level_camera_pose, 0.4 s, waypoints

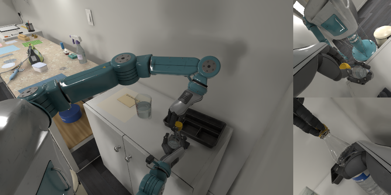R 85 544 453, -9 -1 100, 100 1 9, 11, tips 17 32 122, 21 64 123, 5 52 122. L 98 439 417, 0 100 -1, 78 1 63, 21, tips 21 -28 124, 20 -64 125, 4 -64 125. Camera 655, -2 60 80, 100 3 0
R521636363491499600600501509011t500500500i500500500m500500500 L524610354500600499578501563021t500500500i500500500m500500500

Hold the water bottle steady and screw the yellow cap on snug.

R521636363490500599599500510000t496516495i499492498m500495498 L525610354500600499581500559006t486474490i500520493m501511496
